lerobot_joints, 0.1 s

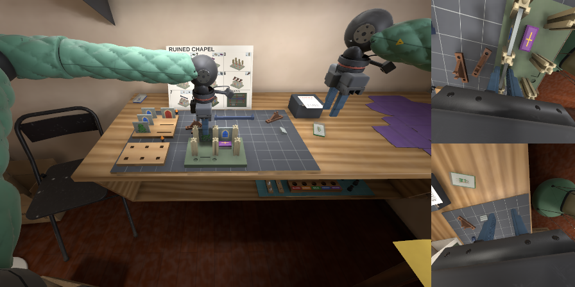R joints 104 51 -90 112 -79 97 -42, 705 -224 182, 1 0 -100, -97 -23 0, 34. L joints 108 49 -106 121 99 -82 -7, 650 170 79, 0 0 -100, -97 -23 0, 16. Torso joints 514. Camera 145 18 463, 74 17 -65, 22 -98 0
{"right_j1.pos": 103.5, "right_j2.pos": 51.3, "right_j3.pos": -89.7, "right_j4.pos": 112.3, "right_j5.pos": -78.9, "right_j6.pos": 96.7, "right_j7.pos": -41.5, "right_grip.pos": 31, "left_j1.pos": 108.4, "left_j2.pos": 48.7, "left_j3.pos": -105.9, "left_j4.pos": 121.4, "left_j5.pos": 98.7, "left_j6.pos": -81.7, "left_j7.pos": -6.6, "left_grip.pos": 14, "t1.pos": 514.4}

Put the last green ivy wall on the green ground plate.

{"right_j1.pos": 103.5, "right_j2.pos": 51.3, "right_j3.pos": -89.7, "right_j4.pos": 112.3, "right_j5.pos": -78.9, "right_j6.pos": 96.7, "right_j7.pos": -41.5, "right_grip.pos": 31, "left_j1.pos": 109.0, "left_j2.pos": 48.8, "left_j3.pos": -105.3, "left_j4.pos": 121.2, "left_j5.pos": 99.6, "left_j6.pos": -82.5, "left_j7.pos": -6.7, "left_grip.pos": 14, "t1.pos": 514.5}
